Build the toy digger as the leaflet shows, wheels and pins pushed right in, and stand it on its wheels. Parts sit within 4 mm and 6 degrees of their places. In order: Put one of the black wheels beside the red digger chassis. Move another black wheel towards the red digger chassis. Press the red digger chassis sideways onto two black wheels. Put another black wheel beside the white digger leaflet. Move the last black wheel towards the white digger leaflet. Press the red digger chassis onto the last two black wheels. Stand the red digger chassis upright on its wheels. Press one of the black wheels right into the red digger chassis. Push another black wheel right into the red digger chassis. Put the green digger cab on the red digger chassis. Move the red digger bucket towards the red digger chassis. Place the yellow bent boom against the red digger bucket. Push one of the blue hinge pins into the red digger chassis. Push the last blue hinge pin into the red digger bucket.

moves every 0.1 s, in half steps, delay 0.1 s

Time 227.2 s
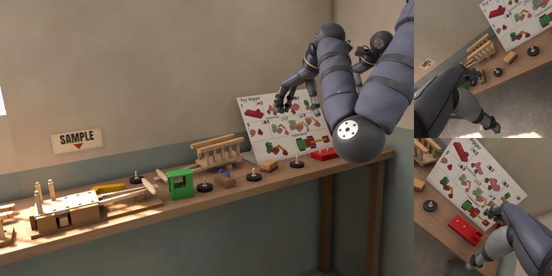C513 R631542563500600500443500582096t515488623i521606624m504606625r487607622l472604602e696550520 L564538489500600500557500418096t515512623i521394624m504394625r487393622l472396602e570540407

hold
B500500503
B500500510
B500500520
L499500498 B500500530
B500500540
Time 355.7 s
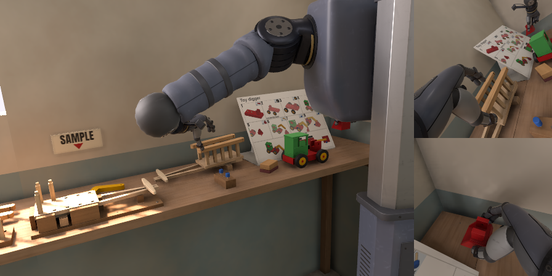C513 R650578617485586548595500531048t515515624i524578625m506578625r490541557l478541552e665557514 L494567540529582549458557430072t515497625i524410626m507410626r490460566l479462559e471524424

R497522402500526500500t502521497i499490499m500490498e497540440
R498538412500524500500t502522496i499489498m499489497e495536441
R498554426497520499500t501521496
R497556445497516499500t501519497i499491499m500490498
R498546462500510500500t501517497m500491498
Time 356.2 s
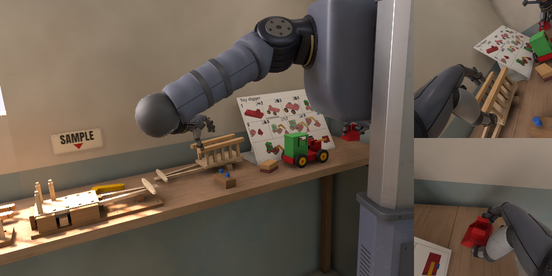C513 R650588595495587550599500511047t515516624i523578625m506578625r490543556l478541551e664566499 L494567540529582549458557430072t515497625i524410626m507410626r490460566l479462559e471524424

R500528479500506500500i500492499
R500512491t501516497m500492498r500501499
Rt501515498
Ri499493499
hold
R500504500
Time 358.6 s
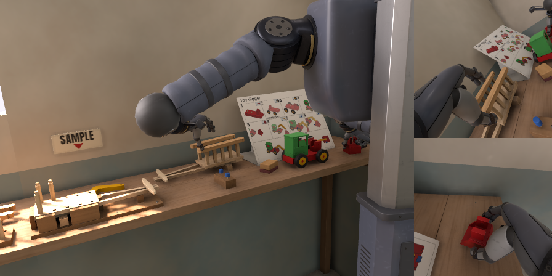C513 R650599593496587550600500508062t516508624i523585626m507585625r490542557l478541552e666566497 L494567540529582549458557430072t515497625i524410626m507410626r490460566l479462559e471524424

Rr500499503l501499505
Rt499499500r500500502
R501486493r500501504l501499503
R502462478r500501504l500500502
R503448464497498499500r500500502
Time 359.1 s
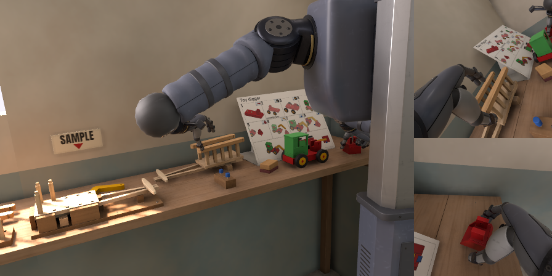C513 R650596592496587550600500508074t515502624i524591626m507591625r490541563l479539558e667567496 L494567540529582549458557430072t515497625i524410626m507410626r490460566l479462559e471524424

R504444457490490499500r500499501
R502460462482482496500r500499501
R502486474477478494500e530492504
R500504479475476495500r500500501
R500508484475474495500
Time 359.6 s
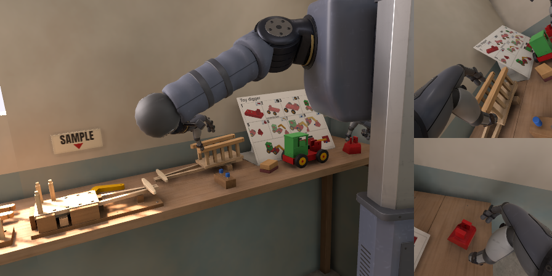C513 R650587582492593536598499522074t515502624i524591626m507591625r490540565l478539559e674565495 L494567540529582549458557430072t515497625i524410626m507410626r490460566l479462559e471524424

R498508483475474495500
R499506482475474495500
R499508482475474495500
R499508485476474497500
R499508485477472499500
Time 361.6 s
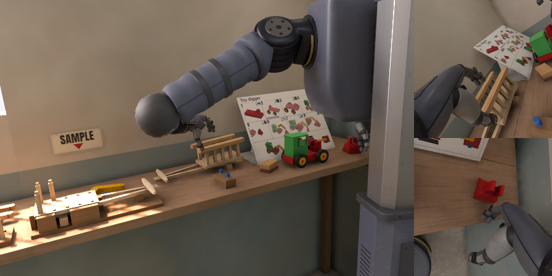C513 R650592567505589455523543587074t515502624i524591626m507591625r490540566l478540559e690554504 L494567540529582549458557430072t515497625i524410626m507410626r490460566l479462559e471524424

R501500497489476506500
hold
R500500500498498501500
hold
hold
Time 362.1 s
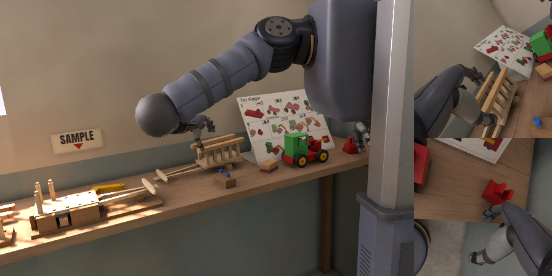C513 R651592567509586450509549587074t515502624i524591626m507591625r490540566l478540559e690553505 L494567540529582549458557430072t515497625i524410626m507410626r490460566l479462559e471524424

R502498499497486504500
R502498499492472507500
R503496501491466509500
R502496504492466511500
R503496505495466512500
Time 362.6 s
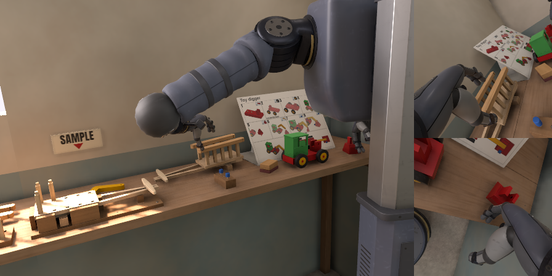C513 R651592567515584448488553584074t515502624i524591626m507591625r490540566l478540559e692551507 L494567540529582549458557430072t515497625i524410626m507410626r490460566l479462559e471524424

R502494504495466512500
R503494505495466512500
R501494506496466514500
R501494506496468514500
R501494506498468513500
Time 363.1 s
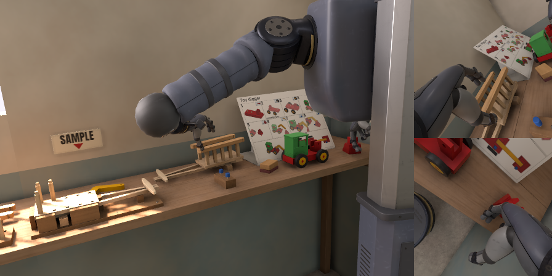C513 R652590568522584450456554572074t515502624i524591626m507591625r490540566l478540559e694548509 L494567540529582549458557430072t515497625i524410626m507410626r490460566l479462559e471524424

R501494511500468513500
R502494512503468514500
R500494513504468516500
R499492514504468516500
R500492513506468515500
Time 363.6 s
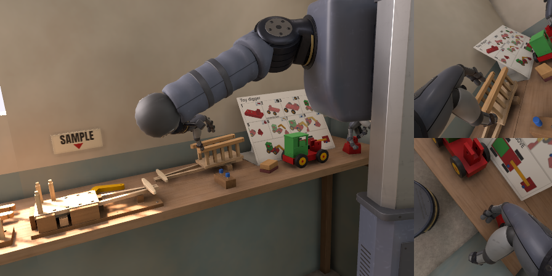C513 R652589572524588459429545554074t515502624i524591626m507591625r490540566l478540559e694546511 L494567540529582549458557430072t515497625i524410626m507410626r490460566l479462559e471524424

R501492515506468515500
R500494516507468517500
R499494519507468517500
R499494523509470516500
R497494529511470517500
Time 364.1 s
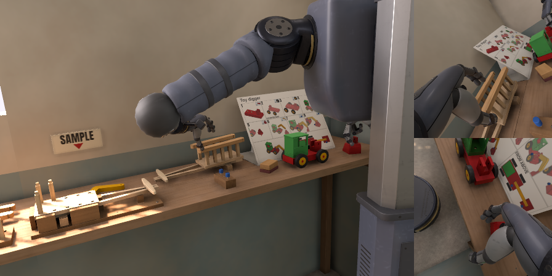C513 R652587577521594472410530532074t515502624i524591626m507591625r490540566l478540559e693544514 L494567540529582549458557430072t515497625i524410626m507410626r490460566l479462559e471524424

R497496531514472517500
R496496534515472519500
R496496534515472519500
R497496533516474516500
R498498530515474515500
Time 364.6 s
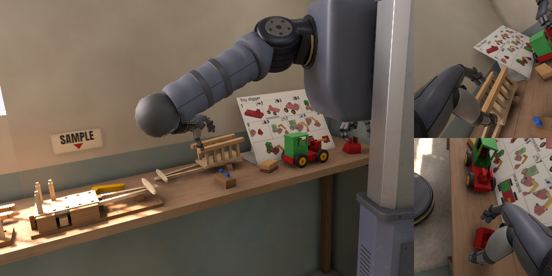C513 R651586587510599489401511509074t515502624i524591626m507591625r490540566l478540559e690542519 L494567540529582549458557430072t515497625i524410626m507410626r490460566l479462559e471524424

R497496529513476516500
R496498522511482512500
R498498517508488507500
R500500509504494503500
R501498502501498502500
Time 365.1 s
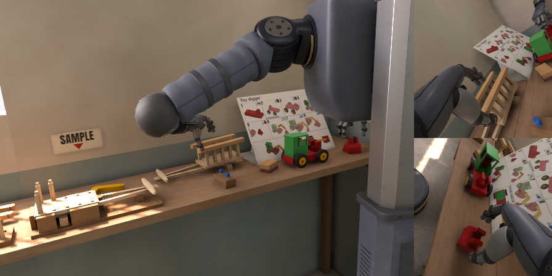C513 R650586594500600500400500492074t515502624i524591626m507591625r490540566l478540559e687540523 L494567540529582549458557430072t515497625i524410626m507410626r490460566l479462559e471524424

hold
hold
R500516500
R500532500500502500500
R499544498
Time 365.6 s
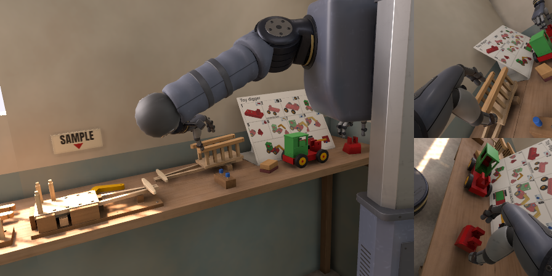C513 R650588593500600500400500492074t515502624i524591626m507591625r490540566l478540559e686541522 L494567540529582549458557430072t515497625i524410626m507410626r490460566l479462559e471524424

R499548498
R500540500
R500528500
R500514500
hold
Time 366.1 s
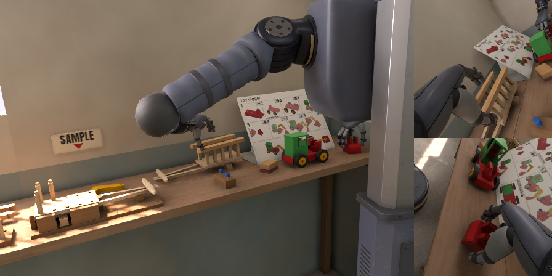C513 R650598593500600500400500492074t515502624i524591626m507591625r490540566l478540559e683543522 L494567540529582549458557430072t515497625i524410626m507410626r490460566l479462559e471524424

hold
Rt500504500i500497500m500496500
Rt500512500i500489500m500488500
Ri500489500m500488500
Rt500510500i500490500m500494500
Rt500503500m500496500
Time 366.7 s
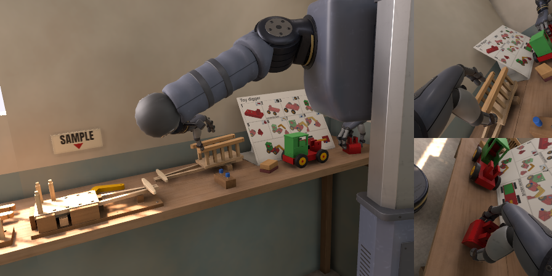C513 R650598593500600500400500492052t515513625i523581626m507580625r490540566l478540559e683543522 L494567540529582549458557430072t515497625i524410626m507410626r490460566l479462559e471524424

Rt500498500i500499500m499500500
Rt501515498i499493499m499492499r500500499l501500499
Rt503533492i499485497m499485496r500500497l501500498
R500496500t504544485i498478495m500479493l501500497
R500474500500502500500t503537489i499481496m500482494r500500497
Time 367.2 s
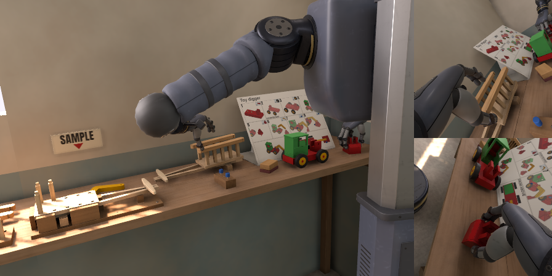C513 R650598593500600500400500492046t515516624i523577625m506577625r490540564l479540558e683543522 L494567540529582549458557430072t515497625i524410626m507410626r490460566l479462559e471524424

R497452499500506500500t502532491m499482495r500500497l501500498
R492462498500518500500t502525494i499485497m499486496r500500497l500500498
R487484498500530500500t501518497i499489499m500489498r500500497l500500498
R486496496500534500500t501513498i499492499m500492499r500501497l500500498
R486500496500534500500t501510499i499494499m500494499l500501498
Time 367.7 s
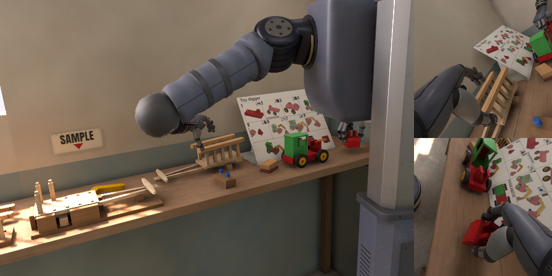C513 R648591593500600500400500509047t515515624i524577626m507577625r490540559l479540554e688545517 L494567540529582549458557430072t515497625i524410626m507410626r490460566l479462559e471524424

R485502497500534500500t501508499i499495499m500495499r500501498l500501498
R485502497500534500500t501506499i500497499m500496499r500501499
R486500496500534500500t501510499i500496500m500495499
R486500496501534502500t501515498i500493499m499493498r499501500l500501500
R485502497501534502500t501522497i499490499m499490498
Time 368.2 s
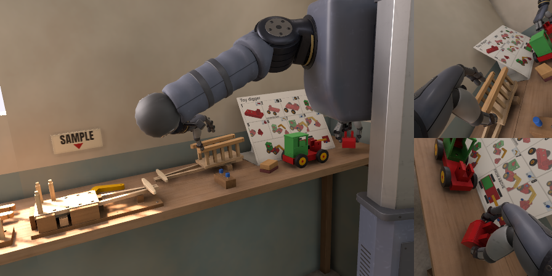C513 R644591592500600500409500540048t515514624i524577625m507577625r490542557l478541552e690550510 L494567540529582549458557430072t515497625i524410626m507410626r490460566l479462559e471524424

R486502496500534500500t501523496i499489498m500489497r500501499l500501499
R486500496500534500500t501521496
R485500497500534500500t501518497i499490499m500491498r500501499e500512484
R485502497500534500500t501517498i499492499
R486502496500532500500t501515498m499492498
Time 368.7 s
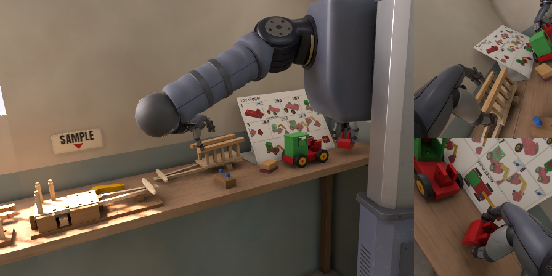C513 R640591591500600500427500568047t515515624i524577625m507577625r490543556l478542551e689554504 L494567540529582549458557430072t515497625i524410626m507410626r490460566l479462559e471524424

R485500497500534500500t501514498i499493499m499493498
R485502497500534500500t501513498
R486502496500532500500i499494499
R486500496499528498500
R490500499499522498500t501516498i500493499
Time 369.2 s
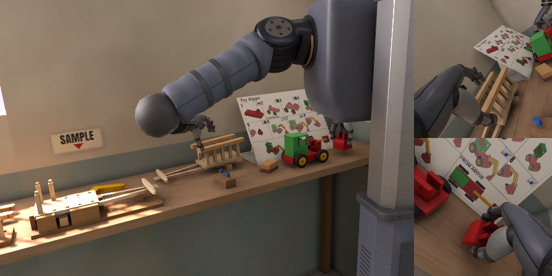C513 R636592590500600500451500587047t515514624i523577625m506576625r490543556l478542551e685559501 L494567540529582549458557430072t515497625i524410626m507410626r490460566l479462559e471524424

R493500499500516500500t501519497i500491499m500492498
R497500499
hold
R500500500500500500500t501517498i499492499
R500500500t500516498
R500502500t500515498i499493499m500493498
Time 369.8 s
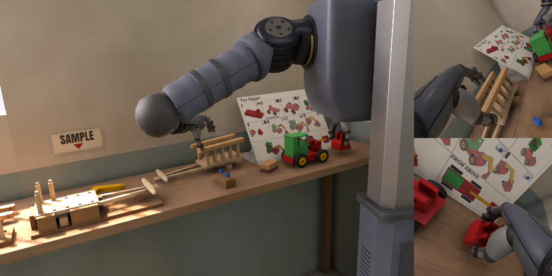C513 R635592590500600500460500592047t515514624i524576625m506576625r490543556l478542551e683560500 L494567540529582549458557430072t515497625i524410626m507410626r490460566l479462559e471524424

R500508500
R500516500500498500500t501514498m500493499
R498522501
R498526501500498500500
R500520500
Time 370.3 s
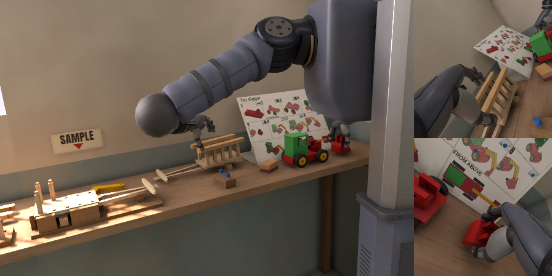C513 R634596590500600500459500591047t515514624i523577625m506577625r490543556l478542551e682561499 L494567540529582549458557430072t515497625i524410626m507410626r490460566l479462559e471524424

R500514500
hold
Rt501513498i500494499m500494498
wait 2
Rt500507500i500497500m500497500
Rt500500501i499500500m500500501
Rt500499500i500502500m500501500
Rt500498500i500503500m500503500
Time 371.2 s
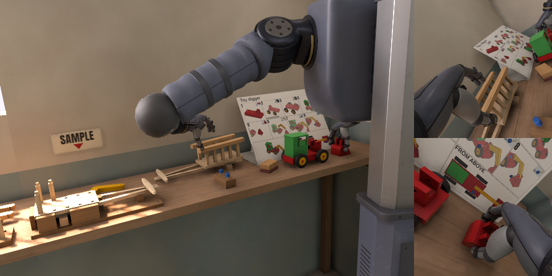C513 R634598590500600500458500591050t515512625i523578625m506578626r490543556l478542551e682561499 L494567540529582549458557430072t515497625i524410626m507410626r490460566l479462559e471524424

Rt500497500i500504500m500504500
Rt500493500i500508500m500508500r500499502l500499501
Ri500508500m500508500r500500504l501498505
Rr500499504l500499503
Rt500499500l501498503
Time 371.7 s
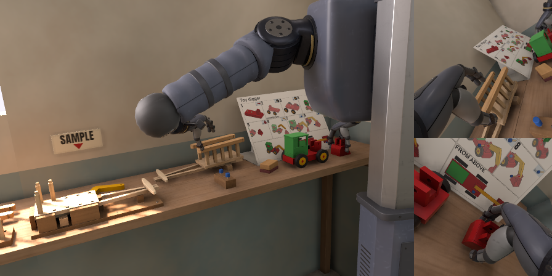C513 R634598590500600500458500591066t515506625i524587626m506587626r490542560l478540555e682561499 L494567540529582549458557430072t515497625i524410626m507410626r490460566l479462559e471524424

Rr500497504l501498503
Rr500498504
Rr500499504
Rl500500501
Rl500500501
Rr500500501
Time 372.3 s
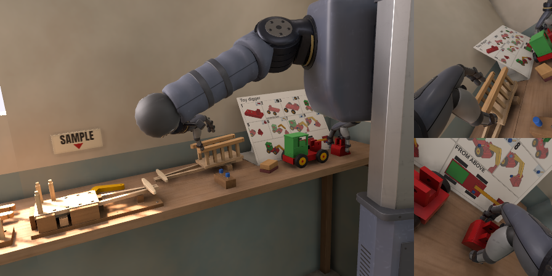C513 R634598590500600500458500591067t515505625i524588625m506588626r490540566l479538558e682561499 L494567540529582549458557430072t515497625i524410626m507410626r490460566l479462559e471524424

Rl500501501
hold
Le507512496
Le524538494
Le537558493
Le546568496
Le551572502
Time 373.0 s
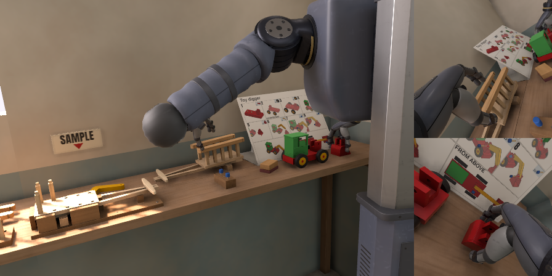C513 R634598590500600500458500591067t515505625i524588625m506588626r490540566l478539559e682561499 L494567540529582549458557430072t515497625i524410626m507410626r490460566l479462559e478535423

Le555574509
Le561576517
Le566574526
Le569570535
Le572568545
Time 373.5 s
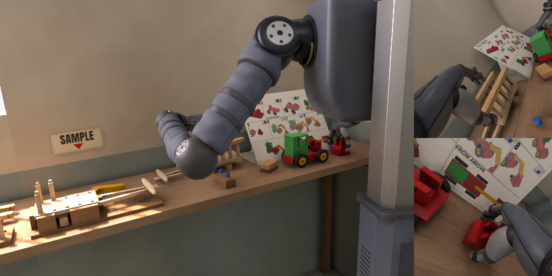C513 R634598590500600500458500591067t515505625i524588625m506588626r490540566l478539559e682561499 L494567540529582550458557430072t515497625i524410626m507410626r490460566l479462559e495556429

Le571562552
Le552542542
hold
hold
hold
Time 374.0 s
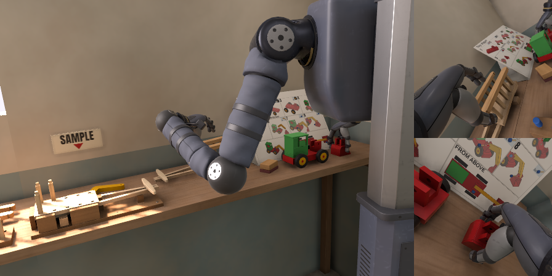C513 R634598590500600500458500591067t515505625i524588625m506588626r490540566l478539559e682561499 L494567540529582549458557430072t515497625i524410626m507410626r490460566l479462559e506565438

R500472500 L473506496493494499500t500496500i500504500m499505500
R501442502500498500500 L444512494484486500500
R502424508500490500500 L422516490478482498500t500496500i500504500m500505500
R503426514500480500500 L410518489476478497500t499496500i500504500m500504500
R505444522500472500500 L406520490474476498500t499496500i500504500
